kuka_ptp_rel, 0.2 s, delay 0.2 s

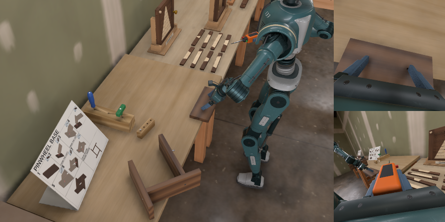R joints -58 8 29 122 -53 67 -110, 205 -241 976, 71 71 -1, 71 -71 0, 42. L joints 51 66 -112 125 -8 -57 -79, 343 262 837, 61 -2 -80, -4 -100 0, 109. Torso joints 494. Base. Camera 15 1709 2240, 26 -66 -71, -94 -35 -2

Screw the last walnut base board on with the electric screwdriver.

R: PTP_REL {A1 0.04, A2 -0.03, A3 0.01, A4 -0.25, A5 0.10, A6 0.19, A7 -0.20}
R: GRIP(31.7)
L: PTP_REL {A1 3.16, A2 0.03, A3 -1.74, A4 1.18, A5 1.80, A6 -0.65, A7 -0.42}
SET_torso({t1 0.9})
